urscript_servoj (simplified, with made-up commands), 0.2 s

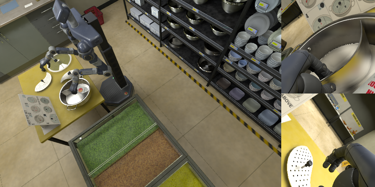R joints -7 9 15 115 1 -65 -21, 523 -255 968, 36 -22 -91, 93 15 33, 36, tips 15 22 124, 24 72 125, 6 72 125, -10 40 66, -21 39 60. L joints -25 -11 1 115 -33 -74 49, 408 164 850, 12 5 -99, -91 -40 -13, 0, tips 16 -40 124, 24 -51 126, 6 -52 124, -10 -43 56, -22 -42 51. Torso joints 620. Base. Camera 159 1300 2163, -18 -45 -88, -80 59 -13
right: servoj([-0.1218, 0.1518, 0.2606, 2.0091, 0.0103, -1.1369, -0.3635])
right: rq_move(161)
right: set_thumb([0.015, 0.022, 0.124])
right: set_index([0.024, 0.072, 0.125])
right: set_middle([0.006, 0.072, 0.125])
right: set_ring([-0.010, 0.040, 0.066])
right: set_little([-0.021, 0.039, 0.060])
left: servoj([-0.4423, -0.1845, 0.0089, 2.0012, -0.5759, -1.2908, 0.8581])
left: rq_move(255)
left: set_thumb([0.016, -0.040, 0.124])
left: set_index([0.024, -0.051, 0.126])
left: set_middle([0.006, -0.052, 0.124])
left: set_ring([-0.010, -0.043, 0.056])
left: set_little([-0.022, -0.042, 0.051])
set_torso([0.620])
set_base([0.000, 0.000, 0.0000])

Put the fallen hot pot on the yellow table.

right: servoj([-0.1009, 0.3163, 0.2718, 1.7947, -0.0104, -1.1759, -0.3347])
right: rq_move(162)
left: servoj([-0.4409, -0.1934, 0.0083, 1.9875, -0.5782, -1.2710, 0.8681])
left: set_thumb([0.024, -0.079, 0.101])
left: set_index([0.017, -0.027, 0.113])
left: set_middle([0.005, -0.035, 0.113])
left: set_little([-0.021, -0.042, 0.051])
